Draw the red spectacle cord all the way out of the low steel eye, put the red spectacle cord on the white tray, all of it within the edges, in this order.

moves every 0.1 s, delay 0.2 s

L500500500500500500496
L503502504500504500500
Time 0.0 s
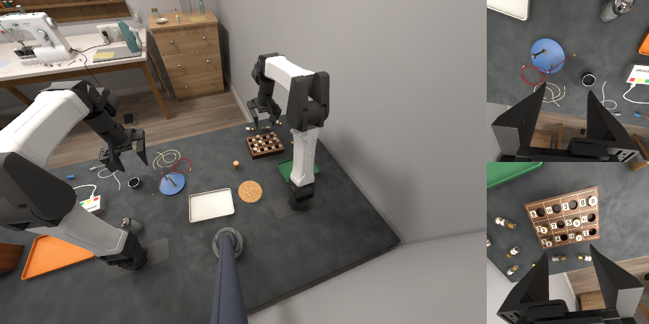C555 R526628389499600499405499468075 L407617327501600500405501468075

L506504509500511500491
L510507516500519500500
L513511522500526500496
L513513527501530500500
L513513530501532500495
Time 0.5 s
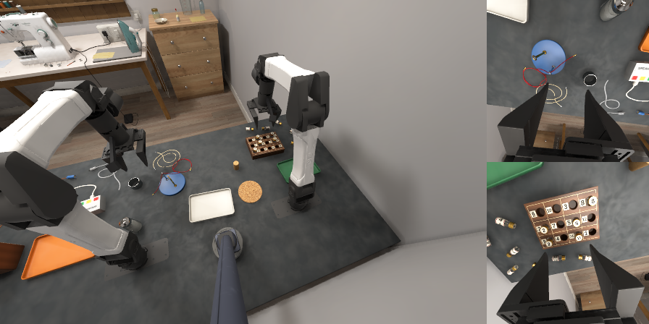C555 R526628389499600499405499468075 L410618328502600499403501477062

L512512530502532500500
L512512531503533500496
L513512531503533500500
L513513530502534501495
L513513530502534501500
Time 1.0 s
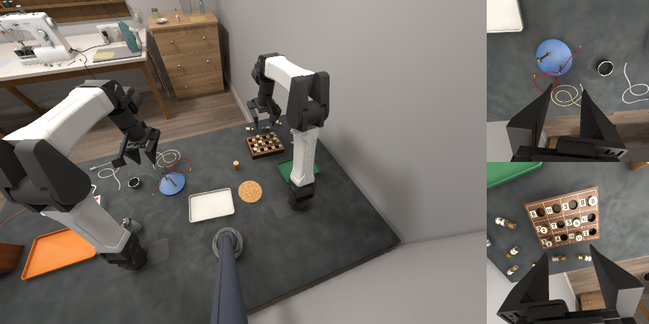C555 R526628389499600499405499468075 L414622335501600498400502509053

L514512530502534501496
L514513530502534501500
L514513531502534501495
L513513531502534501500
L513514531502534501496
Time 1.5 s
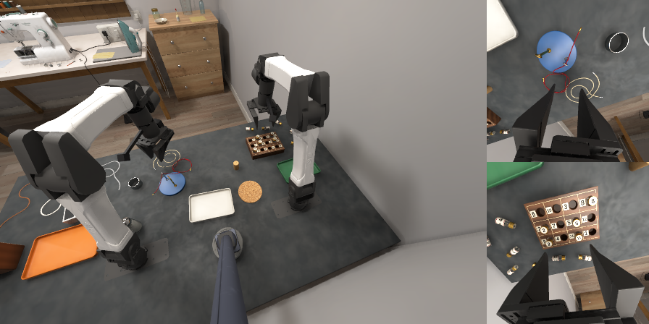C555 R526628389499600499405499468075 L419626343501600498409502541039

L512515530502534501500
L512516530502534501497
L512518530502535501500
L512520530502535501500
L512523529502535501500
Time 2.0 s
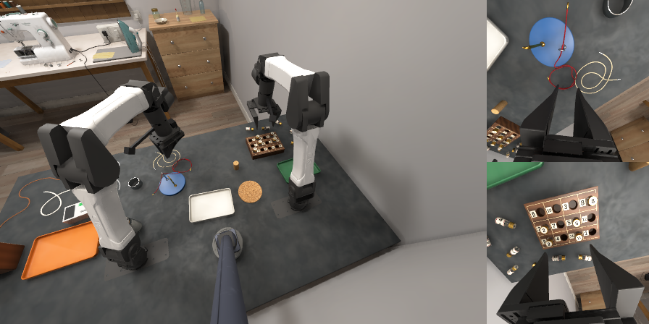C555 R526628389499600499405499468075 L424630350501600498427502569032

L511527527502535501500
L510531526502535501500
L509535525502535501497
L508539523502534501497
L507543520500533501500
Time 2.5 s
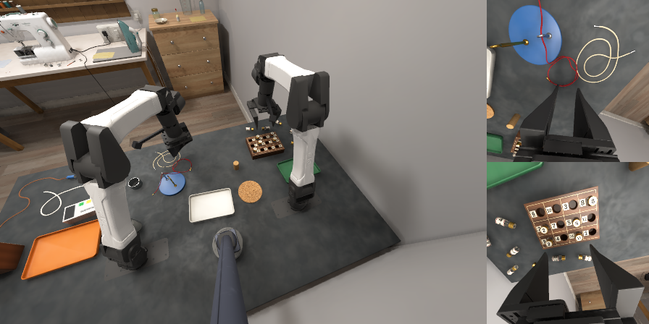C555 R526628389499600499405499468075 L428636357501600500455501589029

L506539517500528502500
L505530514500521501500
hold
hold
L500511504
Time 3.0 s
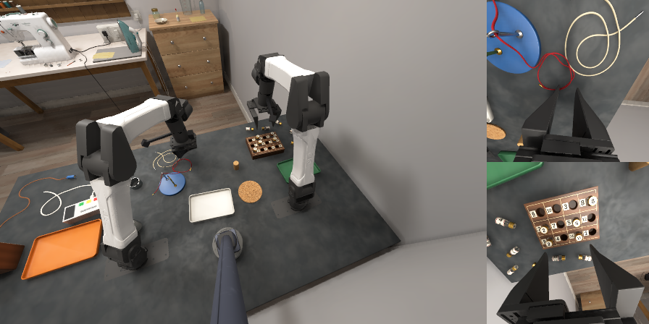C555 R526628389499600499405499468075 L430645362501600500480500598029

L500515504499504502500
L500520504499503502496
L501525506
L501530506498502502500
L501532505
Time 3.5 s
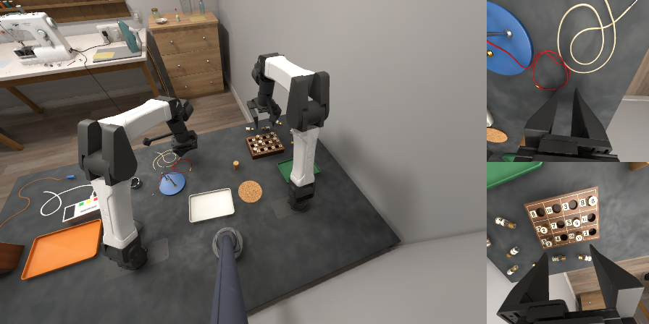C555 R526628389499600499405499468075 L430646363502600502483498599025

L500532504
L500529502
L500526502
L500525501
L500524501
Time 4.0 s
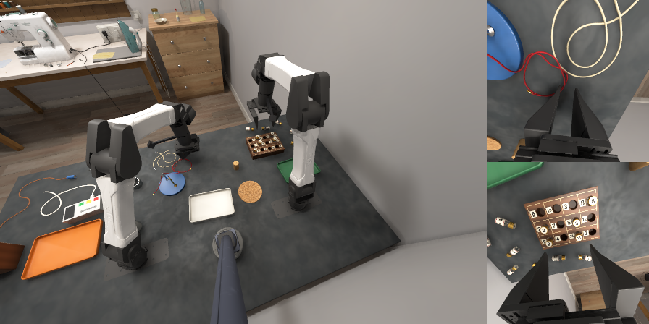C555 R526628389499600499405499468075 L431653365501600501483499599025

L499522500
hold
hold
L499516499499501502475
hold
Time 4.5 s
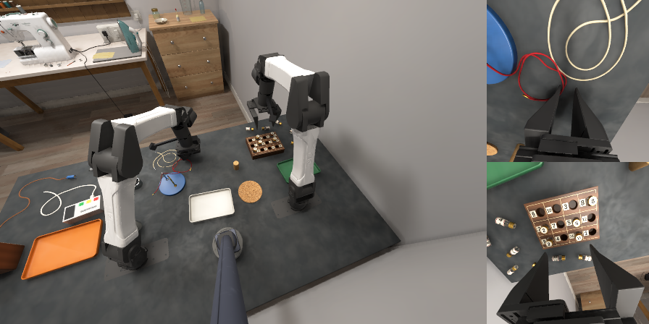C555 R526628389499600499405499468075 L431655365501600501484499599025

hold
L499516499498501501500
hold
hold
hold
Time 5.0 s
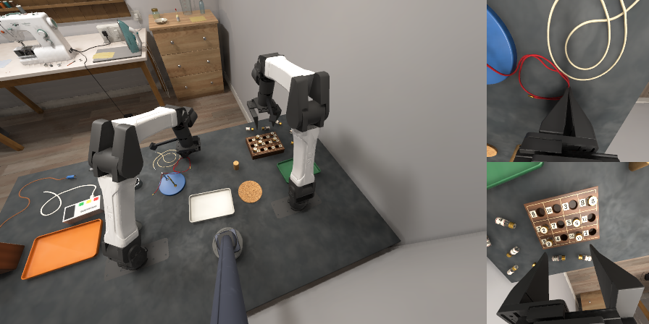C555 R526628389499600499405499468075 L431655365501600502484499599001

L500506499
L501495499
L502480499
L503463499
L505448501499501500500
L508440501501501500500
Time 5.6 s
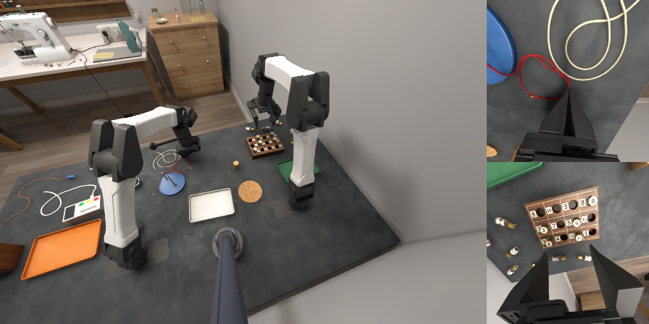C555 R526628389499600499405499468075 L431654365500600501484499599001

L514437498503501498500
L520437496506501496500
L528436497511500493500
L534432501516499491500
L539426505521499488500
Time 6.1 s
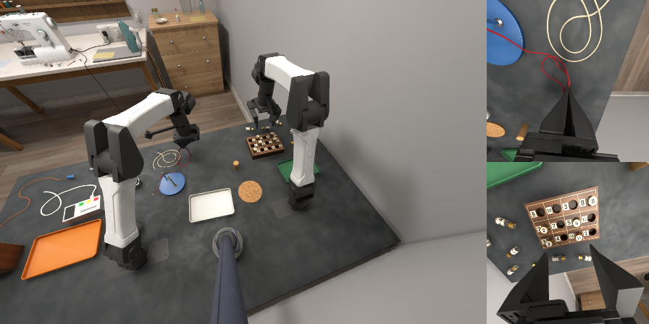C555 R526628389499600499405499468075 L434638368502600505485495599001

L542423508524498486500
L544424509526498485500
L546426509526498484500
L546428511527498484500
L546428512528498483500
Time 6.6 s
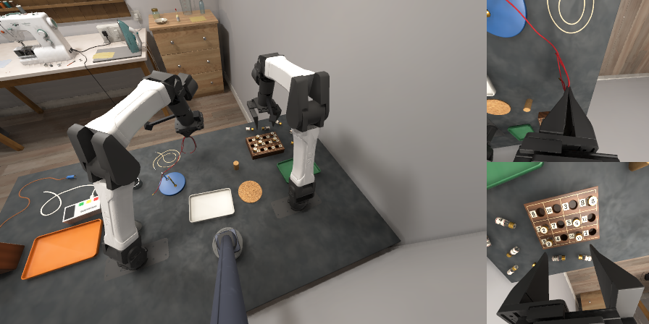C555 R526628389499600499405499468075 L445618369511596524484478596000

L545425514528498483500
L543422515529497483500
L542420517529497483500
L540419517529497484500
L535425515527497485500
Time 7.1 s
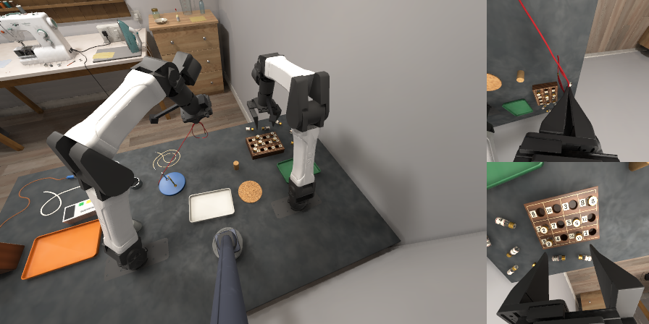C555 R526628389499600499405499468075 L460601372524586546480458589000

L528434513524497487500
L518450510
hold
L503474504
L501480503
